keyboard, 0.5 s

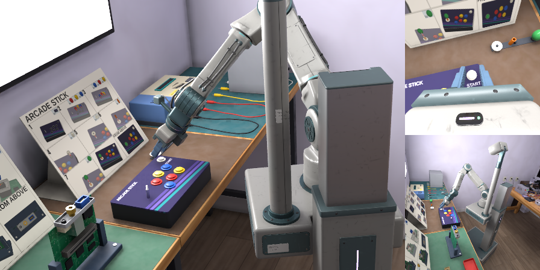R -202 778 1552, -51 80 33, 54 -1 84, 32. Base. Camera 867, -4 43 90, 100 9 0

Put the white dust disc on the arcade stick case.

> a25 f20 w99 i1 q5 j1 z24
